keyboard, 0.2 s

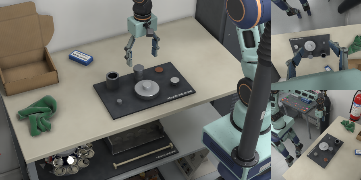R 23 1065 1383, 0 100 -1, -84 0 -55, 104. Base. Camera 1353, 0 67 75, 100 0 0

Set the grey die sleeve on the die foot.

> a27 f23 w31 x12
